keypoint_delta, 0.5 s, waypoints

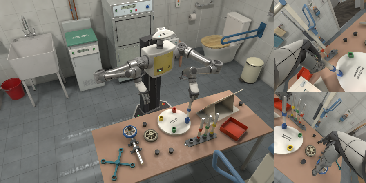R 14 1159 1241, 0 100 0, 50 0 -87, 104, tips 9 -10 133, 25 112 135, 7 113 135, -11 113 131. L 404 1185 1229, 1 100 -5, -17 5 98, 8, tips 16 -32 134, 18 -64 135, 7 -48 68, -11 -47 60. Base. Camera 2207, -2 66 75, 100 3 0

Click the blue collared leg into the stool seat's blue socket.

R500500501500499499500499499 L501535500500501492498501507t505460482i508538479m500501500r500501500
